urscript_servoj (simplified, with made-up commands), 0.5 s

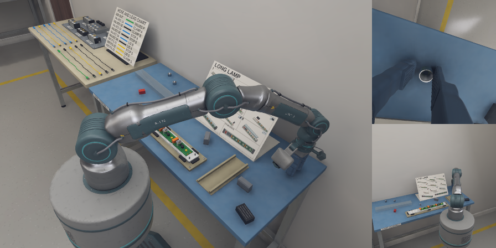R joints 35 66 52 -4 68 -120, 611 -421 16, -11 1 -99, -99 6 12, 35. Torso joints 200. Base. Camera -191 -643 853, 53 56 -64, 73 -68 1
servoj([0.6066, 1.1512, 0.9021, -0.0634, 1.1838, -2.0887])
rq_move(157)
set_torso([0.200])
set_base([0.000, 0.000, 0.0000])

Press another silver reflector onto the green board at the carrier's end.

servoj([0.6064, 1.1556, 0.8941, -0.0630, 1.1889, -2.0889])
rq_move(255)
